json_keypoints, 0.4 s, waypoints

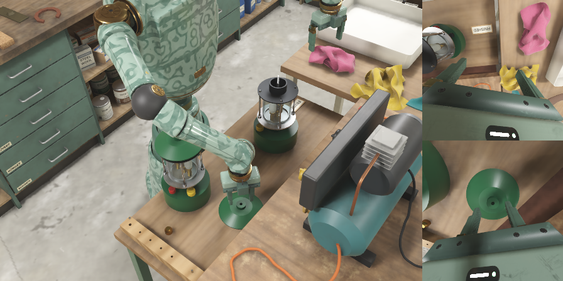R 520 -257 66, -1 1 -100, 65 76 0, 54. L 461 304 309, 1 0 -100, 33 94 0, 110. Base. Camera 1049 -919 1209, -48 50 -72, 77 64 -6
{"right": {"points": [521.2, -257.7, 186.1, 496.4, -284.9, 66.0, 544.2, -228.7, 66.1]}, "left": {"points": [460.6, 304.2, 428.5, 482.9, 365.1, 308.5, 439.6, 243.0, 308.5]}, "base": [0.0, 0.0, 0.000]}

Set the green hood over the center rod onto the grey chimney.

{"right": {"points": [519.1, -256.2, 155.9, 495.0, -283.3, 35.7, 542.8, -227.2, 36.0]}, "left": {"points": [460.6, 304.2, 428.4, 482.8, 365.1, 308.4, 439.6, 243.0, 308.3]}, "base": [0.1, -0.1, 0.000]}
